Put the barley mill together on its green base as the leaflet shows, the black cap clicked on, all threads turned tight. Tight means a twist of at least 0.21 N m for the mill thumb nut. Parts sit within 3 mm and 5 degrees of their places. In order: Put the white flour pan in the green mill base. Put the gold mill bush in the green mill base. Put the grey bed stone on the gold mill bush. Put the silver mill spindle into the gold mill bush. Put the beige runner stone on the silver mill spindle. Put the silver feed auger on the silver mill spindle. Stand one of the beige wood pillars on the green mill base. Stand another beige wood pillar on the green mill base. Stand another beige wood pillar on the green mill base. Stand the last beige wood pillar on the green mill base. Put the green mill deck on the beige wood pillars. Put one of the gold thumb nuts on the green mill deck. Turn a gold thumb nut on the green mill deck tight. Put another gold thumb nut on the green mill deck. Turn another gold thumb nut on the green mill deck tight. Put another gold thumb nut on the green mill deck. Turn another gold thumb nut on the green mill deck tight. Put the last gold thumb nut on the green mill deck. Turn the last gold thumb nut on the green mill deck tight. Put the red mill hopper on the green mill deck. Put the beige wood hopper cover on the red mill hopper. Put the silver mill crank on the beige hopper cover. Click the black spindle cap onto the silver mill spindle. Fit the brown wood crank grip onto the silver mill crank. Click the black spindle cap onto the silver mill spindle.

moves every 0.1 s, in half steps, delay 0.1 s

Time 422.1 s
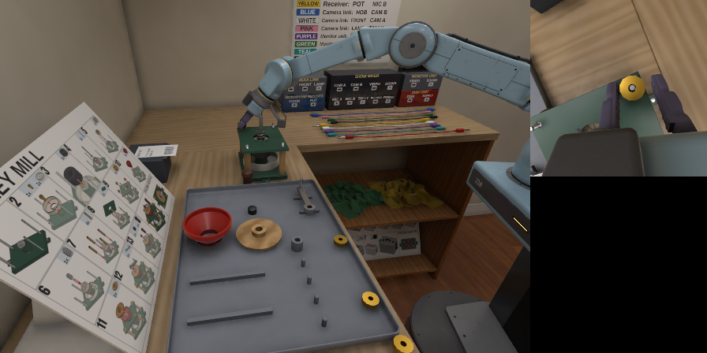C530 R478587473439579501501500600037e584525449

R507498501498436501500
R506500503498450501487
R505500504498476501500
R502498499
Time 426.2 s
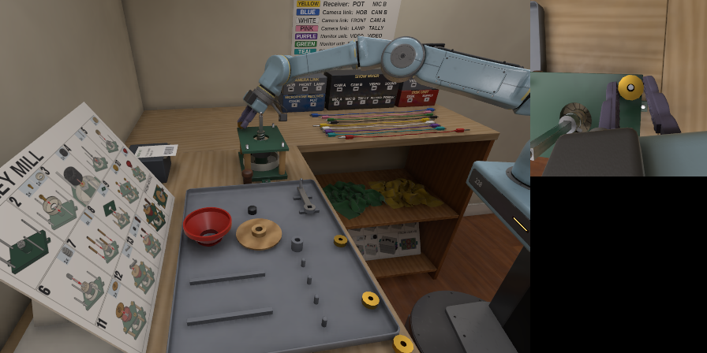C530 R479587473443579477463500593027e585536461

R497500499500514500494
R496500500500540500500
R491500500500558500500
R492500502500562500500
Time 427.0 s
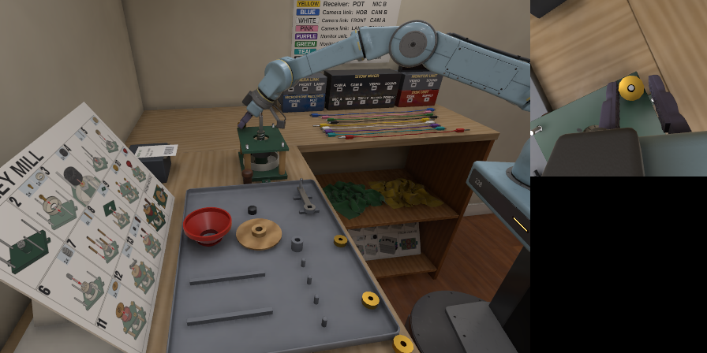C530 R477587474438579506510500600036e584524449

R503500498500486500500
R506502494500462500500
R507502496500442500500
R507500501500436500500
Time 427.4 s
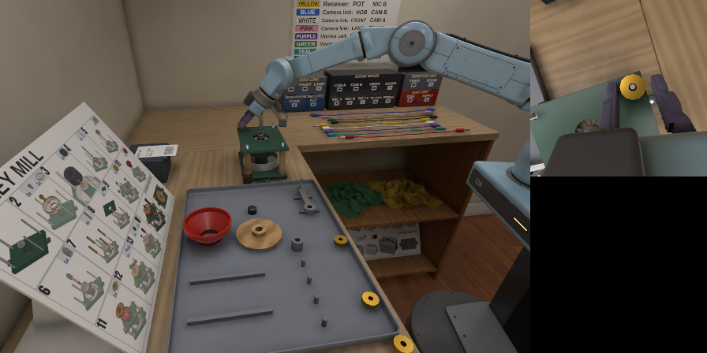C530 R478587473439579495491500600036e585525454

R506498503500450500488
R504498503498474501500
hold
hold
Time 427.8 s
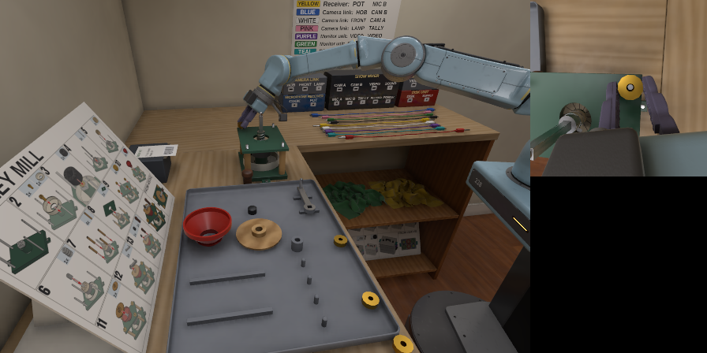C530 R479587473442579477463500593027e586535461

R496500497500514500496
R495500498500540500500
R493500499500558500500
R493500499499564498500
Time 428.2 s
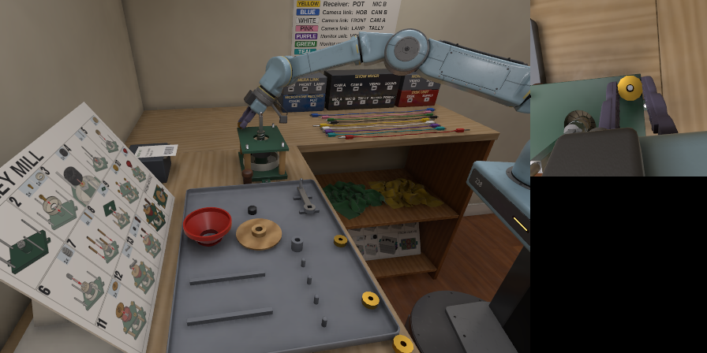C530 R478587473439578488481500598026e586531460

R496500500499550498500e486472437
R497500499500524500500
hold
hold
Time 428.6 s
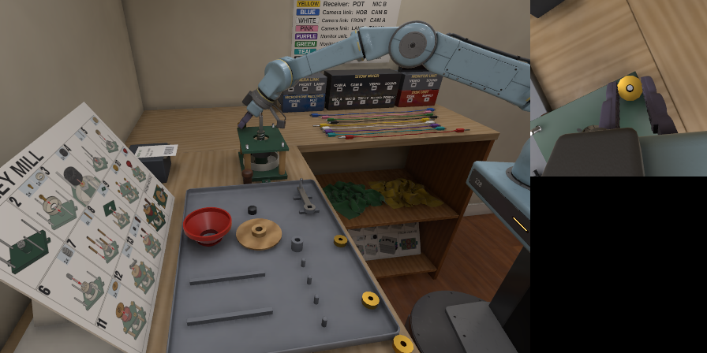C530 R477587474439579506510500600026e584525449

R500500500500510500500
R498498501500516500511
R499498498500512500500
hold
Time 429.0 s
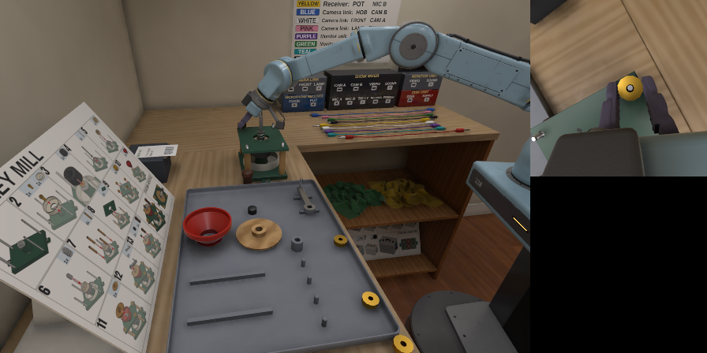C530 R477587474439579510517500599030e583524447

hold
R501502502500496500500
R503502498500470500500
R508502493500444500500
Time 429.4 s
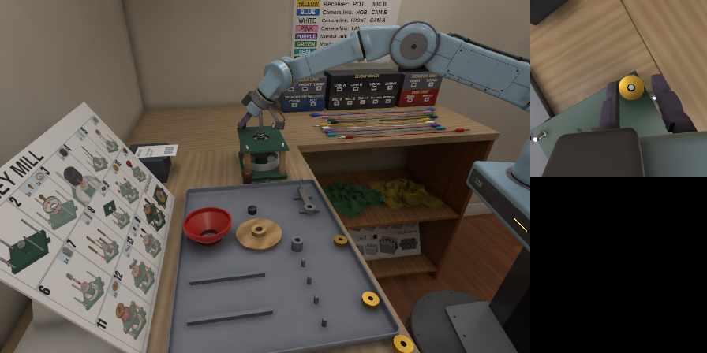C530 R477587473439579509514500599037e583524446

R508500498498434501500
R506498499498432501487
R505500504498452501500
R505500504498478501500
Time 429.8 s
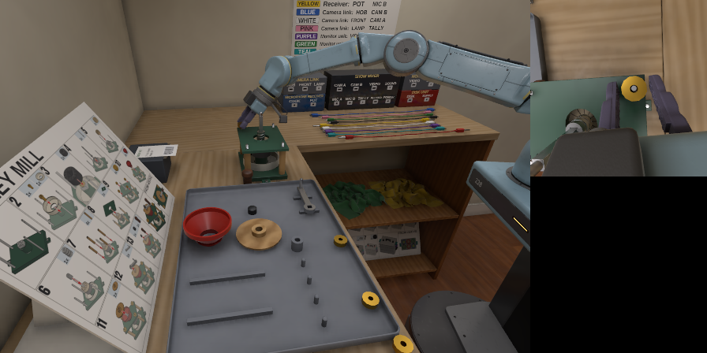C530 R479587473442579480467500595030e586532459

R502500499500494500493
R502500499500500500500
R497500499500522500500
R495500498500550500500
